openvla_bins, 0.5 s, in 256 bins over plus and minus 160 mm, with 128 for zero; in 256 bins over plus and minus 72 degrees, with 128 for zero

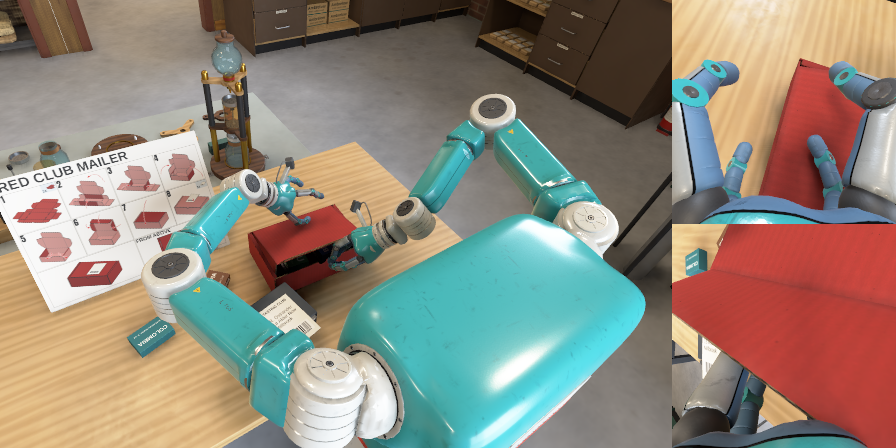R -4 86 974, -78 45 43, 62 63 46, 0, tips 0 -5 123, 9 0 124, 0 6 124, -9 0 124. L -83 -53 1092, 57 11 82, 80 -32 -51, 94, tips 0 54 123, 53 0 123, 0 -54 123, -41 0 123. Base. Camera 861, 8 -70 -71

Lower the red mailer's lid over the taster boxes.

128 128 129 128 128 128 0 128 144 116 106 128 109 128 107 108 150 128 109 128 128 128 128 128 128 190 128 128 128 128 128 128 128 128 128 118 128 123 128 128 128
